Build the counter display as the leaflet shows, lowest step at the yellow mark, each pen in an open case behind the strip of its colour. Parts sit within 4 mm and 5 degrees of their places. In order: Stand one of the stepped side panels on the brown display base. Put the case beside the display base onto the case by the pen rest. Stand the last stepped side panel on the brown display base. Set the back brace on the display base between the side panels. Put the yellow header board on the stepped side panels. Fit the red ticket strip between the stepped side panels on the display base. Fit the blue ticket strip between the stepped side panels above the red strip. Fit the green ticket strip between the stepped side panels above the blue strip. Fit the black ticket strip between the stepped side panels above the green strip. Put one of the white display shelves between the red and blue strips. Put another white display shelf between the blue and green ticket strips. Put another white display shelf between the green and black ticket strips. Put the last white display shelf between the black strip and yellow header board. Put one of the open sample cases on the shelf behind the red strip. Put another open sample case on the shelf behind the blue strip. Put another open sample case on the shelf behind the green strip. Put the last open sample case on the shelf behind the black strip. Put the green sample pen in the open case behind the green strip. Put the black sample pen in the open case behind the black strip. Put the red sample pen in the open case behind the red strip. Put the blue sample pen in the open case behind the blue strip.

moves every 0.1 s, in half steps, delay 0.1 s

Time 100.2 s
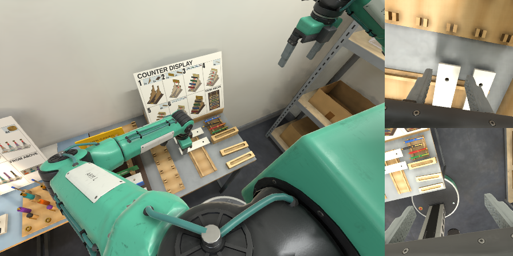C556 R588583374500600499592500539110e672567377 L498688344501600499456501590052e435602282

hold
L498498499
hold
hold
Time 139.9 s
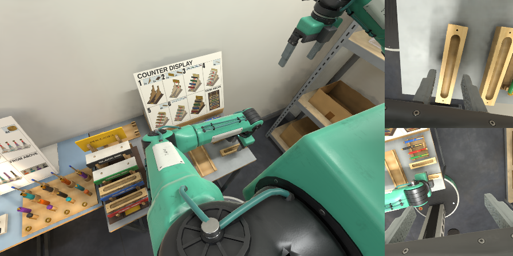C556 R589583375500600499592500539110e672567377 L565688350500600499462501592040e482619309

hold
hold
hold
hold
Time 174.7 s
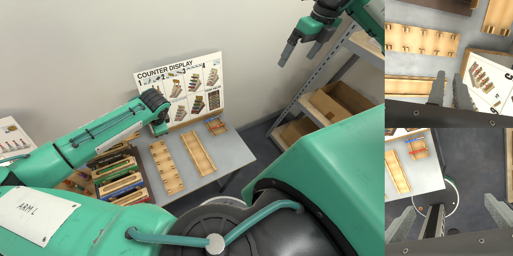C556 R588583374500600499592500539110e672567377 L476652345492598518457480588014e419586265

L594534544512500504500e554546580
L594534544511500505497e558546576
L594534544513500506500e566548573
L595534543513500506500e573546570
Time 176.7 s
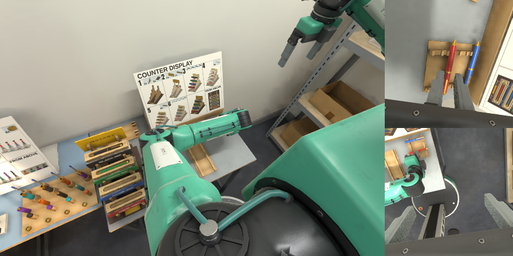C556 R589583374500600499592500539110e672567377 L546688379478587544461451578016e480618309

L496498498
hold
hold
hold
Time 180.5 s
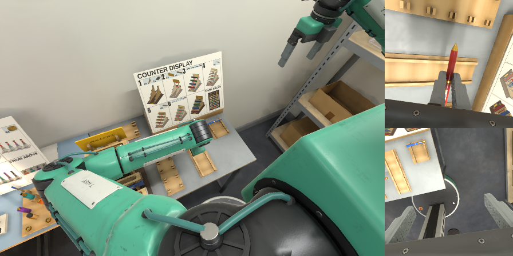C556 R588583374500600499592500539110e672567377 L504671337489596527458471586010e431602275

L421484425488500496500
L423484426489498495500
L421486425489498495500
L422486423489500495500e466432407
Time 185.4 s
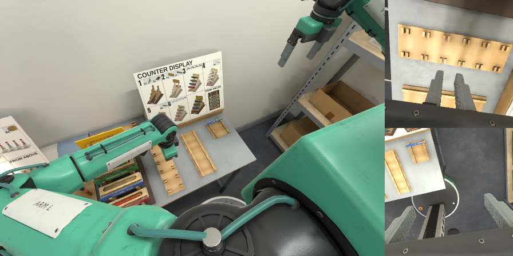C556 R588583374500600499592500539110e672567377 L486671328501600499457501590016e421591265

L567516576
L568518574
L567516576
L569516577
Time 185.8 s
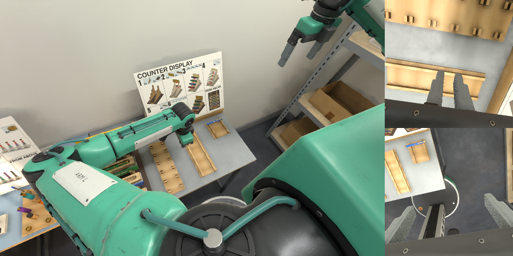C556 R588583374500600499592500539110e672567377 L500675344501600500457501590016e433598284

L567516576
L567516576
L567516576e580510573
L567516576
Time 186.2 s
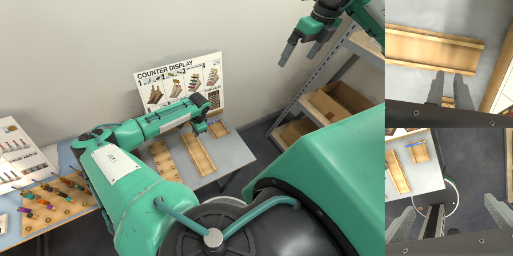C556 R589583374500600499592500539110e672567377 L515679361501600500457501590016e448603299

L567516576
L566518573500500500500
L566520573
L558522567
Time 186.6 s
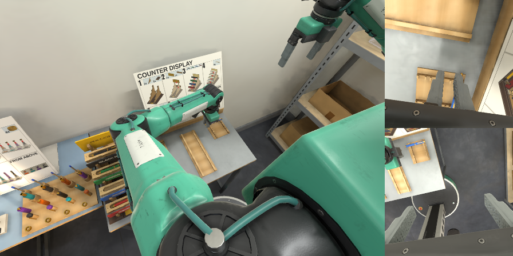C556 R589583374500600499592500539110e672567377 L530683378501600499457501590016e466605313

L547520554
L527512531
hold
hold
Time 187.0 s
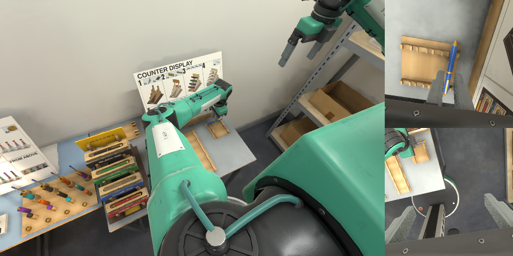C556 R589583375500600499592500539110e672567377 L540687390501600499457502590016e483606320

hold
hold
hold
L497498496
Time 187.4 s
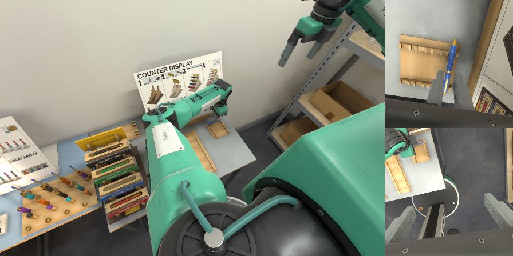C556 R588583374500600499592500539110e672567377 L540688390501600499457501590016e483606320

hold
hold
hold
hold
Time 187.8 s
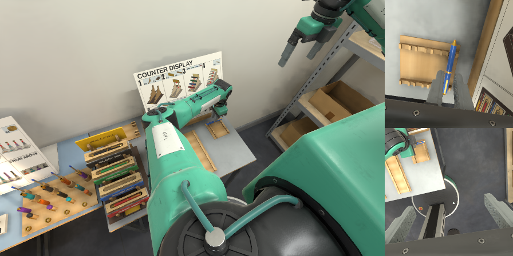C556 R589583374500600499592500539110e672567377 L540688390501600500457501590016e483606320

hold
L499524497
L499548497
L499540497
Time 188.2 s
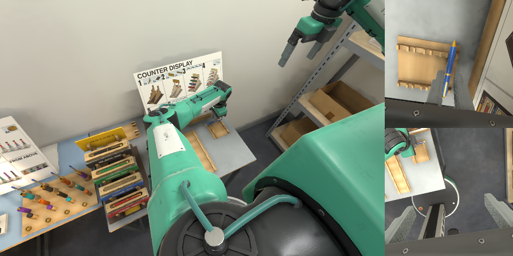C556 R589583374500600499592500539110e672567377 L540691390501600499457501590016e484607320

L499514497
L499500497
hold
L499498497502500501493
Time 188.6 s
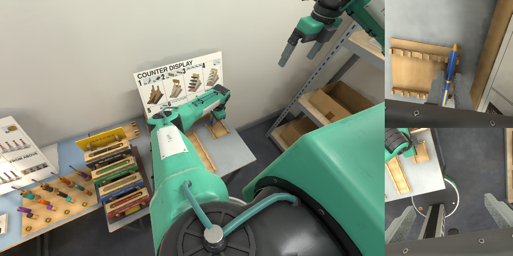C556 R589583374500600499592500539110e672567377 L540695390501600499457501590016e486609319

hold
L499498497500500500500
hold
L499492497500500500497
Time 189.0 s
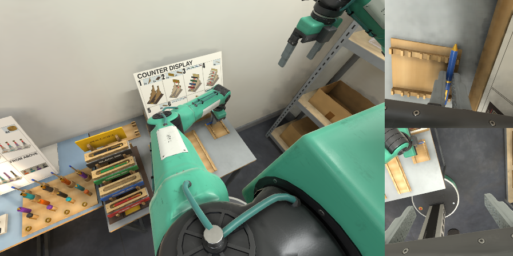C556 R589583374500600499592500539110e672567377 L540695390501600500457501590010e486609319

L496466494500500500507e484482510
L490438488
L469428469
L447434449
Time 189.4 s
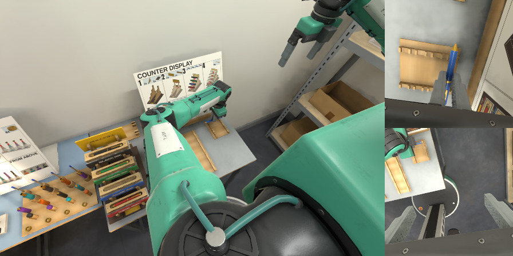C556 R589583375500600499592500539110e672567377 L538687388501600500457500590010e481606320

L431446432
L425454427
L422462423
L422466423e412478443
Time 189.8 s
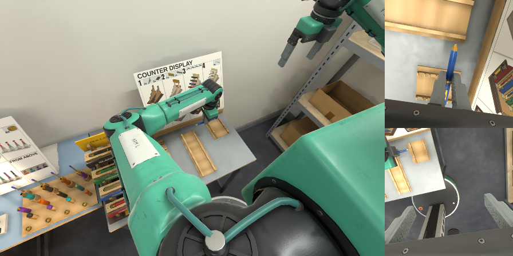C556 R588583374500600499592500539110e672567377 L524676374501600500457500590010e461602311

L420470422
L419470424
L420472422
L418470422
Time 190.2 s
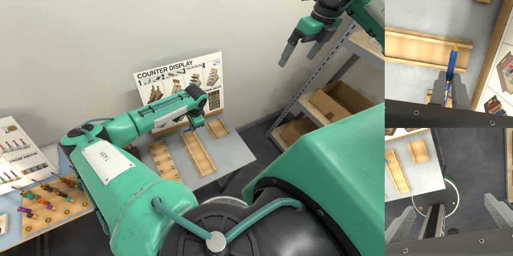C556 R589583374500600499592500539110e672567377 L507669359501600500457500590010e442598298

L421470421
L423470422
L422472423e442460415
L421472425e447456413
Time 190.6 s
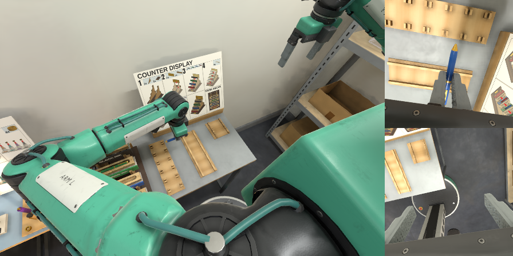C556 R588583374500600499592500539110e672567377 L490663342501600500457500590010e427592279

L421470425e452454407
L422468423
L421470425
L421472425
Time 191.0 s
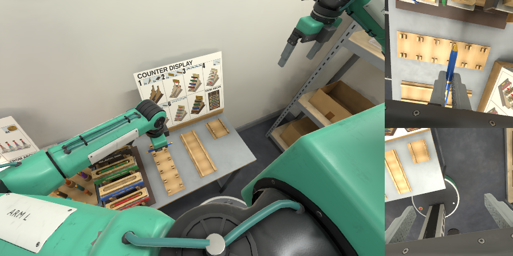C556 R588583374500600499592500539110e672567377 L473657327501600500457501590010e417582259

L423472426
L424474424
L423482422
L422496423
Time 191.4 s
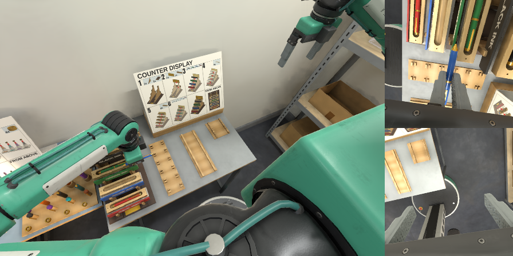C556 R588583374500600499592500539110e672567377 L457651311501600500457501590010e412571236

L430522430
L442548442499500502500
L460568460
L479572479
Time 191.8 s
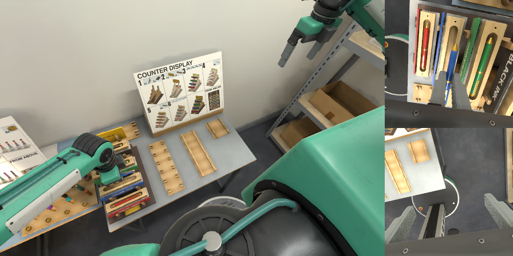C556 R588583374500600499592500539110e672567377 L442658297501600499457501590010e413564219

L495546493
L499516497
hold
hold
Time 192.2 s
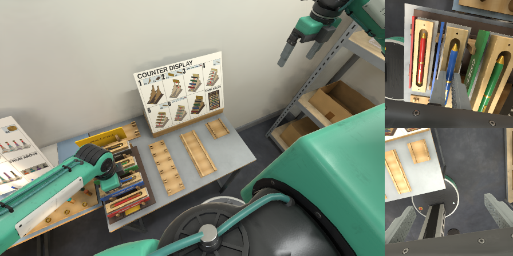C556 R588583374500600499592500539110e672567377 L441667296501600499457501590010e414566219

hold
hold
L502498501
L504496502
hold
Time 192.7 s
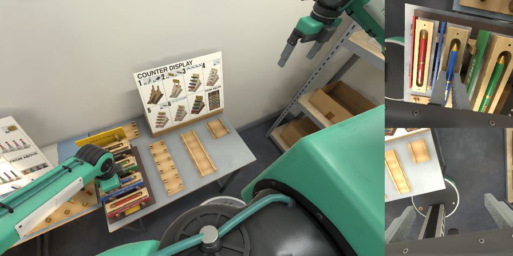C556 R588583374500600499592500539110e672567377 L441667296500600499457501590010e414566219

hold
hold
L501506498
L501512498
L501512498
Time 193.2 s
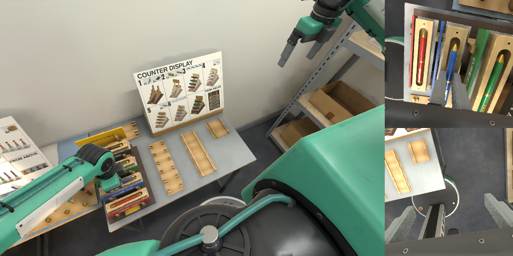C556 R588583374500600499592500539110e672567377 L441667296500600499457501590010e414566219

L501506498
L501502498
L503500499500500500514
L503498499500500500504
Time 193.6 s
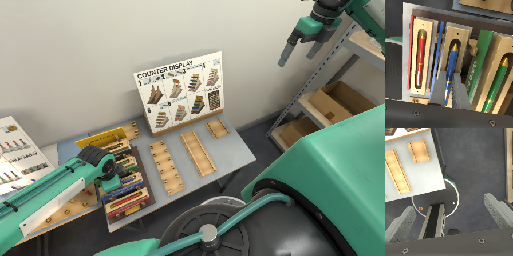C556 R588583374500600499592500539110e672567377 L441669296500600499457501590010e414567220

hold
L501498498
hold
hold
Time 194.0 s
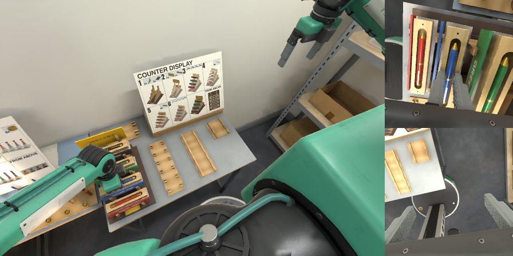C556 R588583374500600499592500539110e672567377 L441669296501600499457501590014e414567220

L501492498
L499458502
L496424509500500500532
L486430524
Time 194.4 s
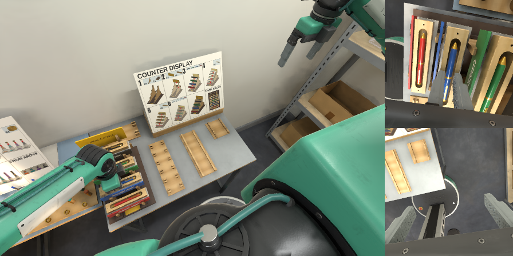C556 R588583374500600499592500539110e672567377 L441666296501600499457501590014e414566219

L478456531
L484480523
hold
hold
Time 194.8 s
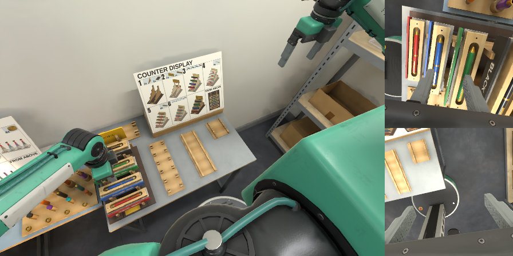C556 R588583374500600499592500539110e672567377 L437655302501600499457501590046e413564219

hold
hold
hold
hold
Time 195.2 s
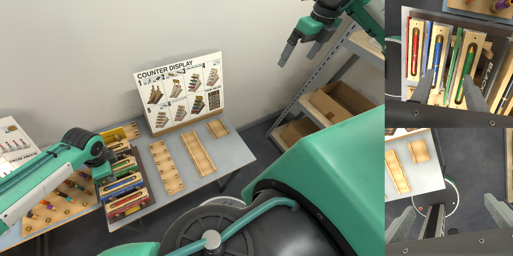C556 R588583374500600499592500539110e672567377 L437655301501600499457501590046e413564219

L501508503e496498507
L501516503500498500500
L499516502
L501514498
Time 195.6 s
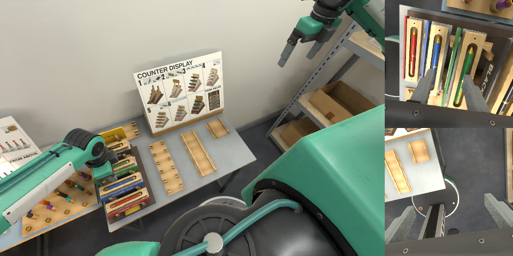C556 R588583374500600499592500539110e672567377 L437658302501600499456501590046e413564221

L503508499
L503506499
hold
hold
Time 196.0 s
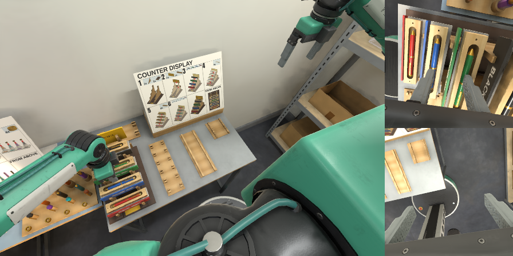C556 R588583374500600499592500539110e672567377 L437659302501600499456501590046e413565221

L502500496
L502496496
L502492496
L501486498
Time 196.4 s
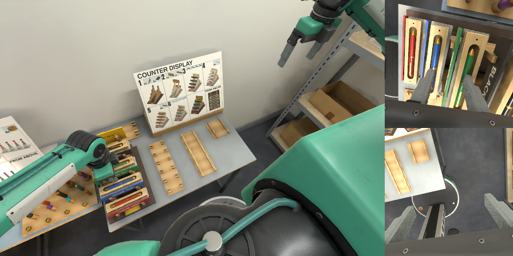C556 R588583374500600499592500539110e672567377 L437659302501600499456501590046e413565221

L503480499
L503478499
L503486499
hold
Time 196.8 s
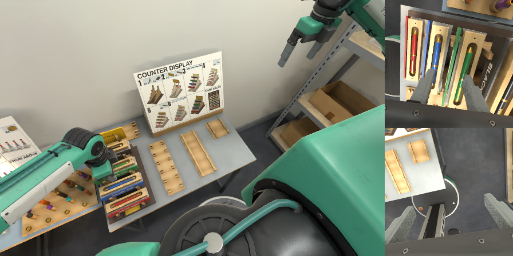C556 R588583374500600499592500539110e672567377 L437656302501600499456501590046e413564220

hold
hold
L474482476500500500524
L447470454
L429470440
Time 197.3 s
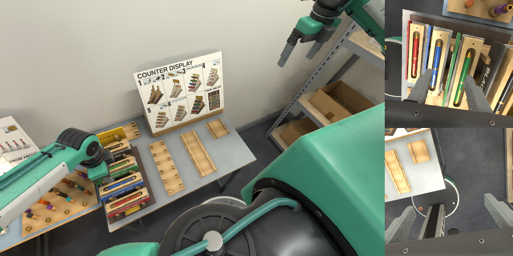C556 R588583375500600499592500539110e672567377 L433653299501600499456501590062e414562218

L425478436
L421482434
L421484434
L421484434
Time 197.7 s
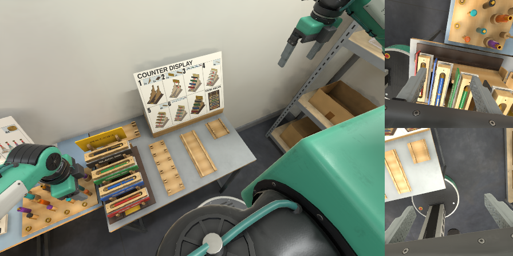C556 R588583374500600499592500539110e672567377 L416649286501600499456501590070e417554204

L423486435
L432494439502500501500
L444502450e511492478
L468502471
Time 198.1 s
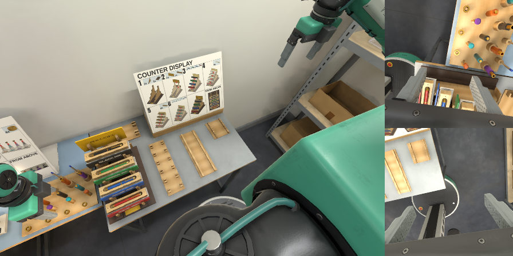C556 R588583374500600499592500539110e672567377 L400648273501600500456501590070e421547195

L489498490
hold
hold
hold
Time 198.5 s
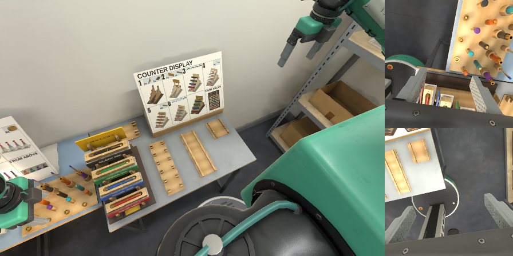C556 R588583374500600499592500539110e672567377 L398648271501600500456501590070e422547193

hold
hold
L504498497
hold
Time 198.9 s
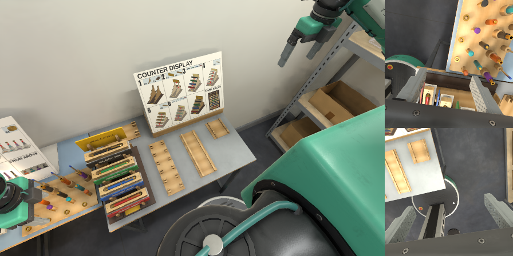C556 R588583374500600499592500539110e672567377 L398648271501600500456501590070e422547193

hold
hold
hold
hold
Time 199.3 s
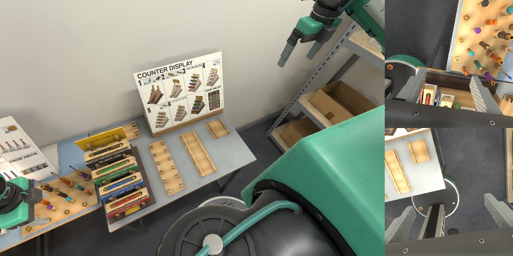C556 R588583374500600499592500539110e672567377 L398648271501600500456501590070e422547193

done
